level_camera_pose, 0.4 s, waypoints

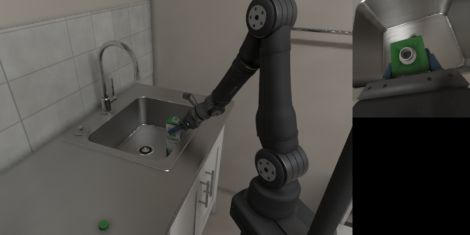R -6 599 940, -71 64 29, 38 0 92, 67. Camera 783, 0 50 86, 100 0 0
R498650485429564529538500592067

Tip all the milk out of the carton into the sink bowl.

R498650485429564529538500592057
